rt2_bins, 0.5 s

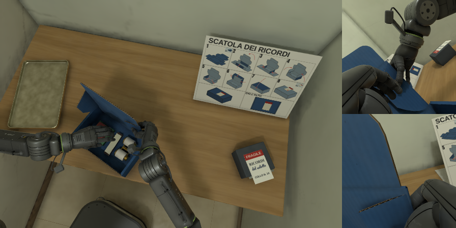R 596 -4 956, 6 82 -57, 99 -10 -3, 2, tips 13 24 104, 18 38 104, 4 39 105, -11 45 101, -23 40 91. L 494 61 957, 38 -37 -85, -59 61 -53, 54, tips 13 -6 104, 17 -73 105, 3 -73 105, -10 -73 103, -23 -75 92. Base. Camera 446 -238 1769, 29 17 -94, 48 -88 -1

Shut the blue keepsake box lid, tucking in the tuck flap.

0 128 128 128 128 128 128 255 129 131 125 128 126 126 129 125 126 129 126 128 128 128 128 164 155 179 93 108 173 83 128 128 128 128 128 128 128 128 128 128 128 128 128 128 128 128 128 128
